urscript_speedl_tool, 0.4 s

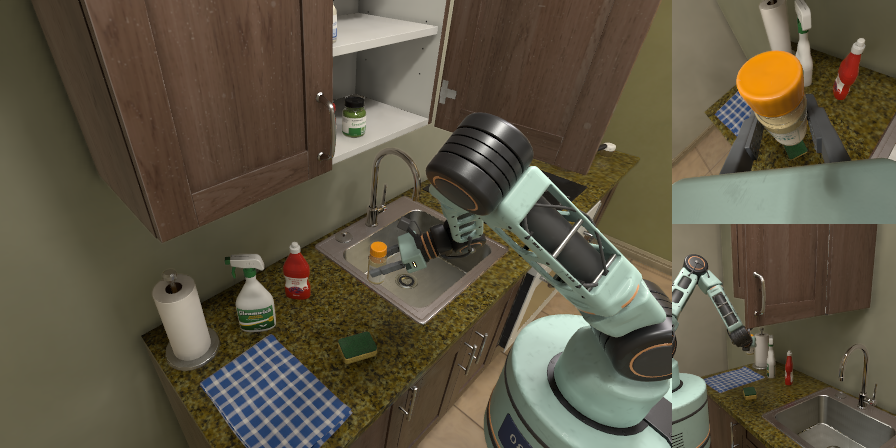R 86 638 706, -89 46 1, 1 0 100, 42. Camera 1851, 0 59 81, 100 -1 0

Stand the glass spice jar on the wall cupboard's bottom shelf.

speedl(in_tool([0.122, 0.139, -0.147, -0.39, 0.02, 0.21]), a=5)
rq_move(153)
